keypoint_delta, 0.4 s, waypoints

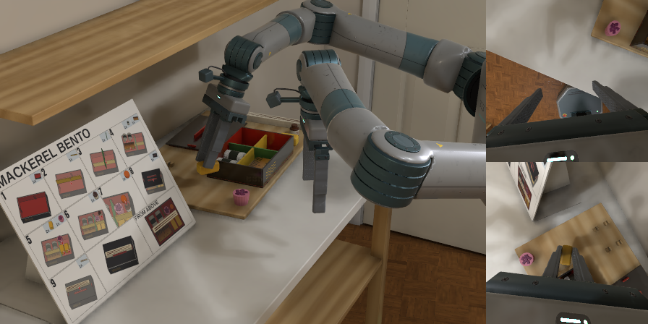R -87 798 1638, -34 92 -18, -48 0 88, 27. L 143 755 1411, 0 100 0, -7 0 100, 128. Base. Camera 880, 0 44 90, 100 0 0

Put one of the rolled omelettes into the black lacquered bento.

R558473521471504563500491563 L500500500500500500500500500 B500500500
